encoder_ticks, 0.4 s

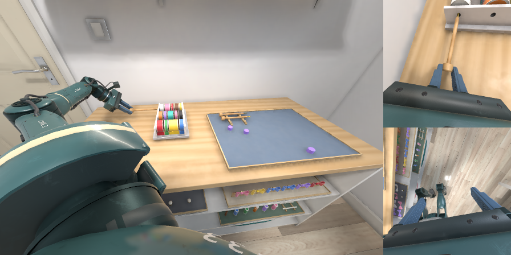R joints -15 135 42 94 -44 102 -148, 379 -295 1107, 0 0 -100, 0 -100 0, 110. L joints 96 108 -98 49 -51 74 75, 243 771 831, 62 -12 -77, -53 -79 -30, 23. Torso joints 245. Base. Head 49 37. Camera 87 65 1187, 53 60 -60, 75 -66 0
1873,3590,2522,3113,1546,3208,364,110,3136,3275,930,2607,1464,2896,2906,23,245,0,0,2048,2603,2469

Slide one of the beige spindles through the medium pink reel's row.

1872,3584,2520,3124,1542,3201,367,110,3194,3283,901,2661,1419,2873,2952,22,250,0,0,2048,2603,2469
